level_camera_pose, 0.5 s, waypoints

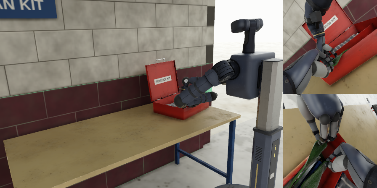R 344 621 1857, 11 96 26, -50 28 -82, 0, tips 16 35 125, 18 51 126, 6 45 63, -10 43 56, -22 42 51. L 395 591 1786, -31 88 37, 57 48 -67, 0, tips 16 -45 122, 20 -58 125, 4 -56 124, -13 -53 122, -28 -54 109. Base. Camera 697, -1 25 97, 100 4 0
R586655714511596526450528418000t500500500i500500500m500500500r500500500l500500500 L599648697469588537557548433000t500500500i500500500m500500500r500500500l500500500 B500500500

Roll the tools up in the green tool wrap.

R588658713516596523448528419000t501522492i502480491 Lt501491496i500509497m500502499r500499500
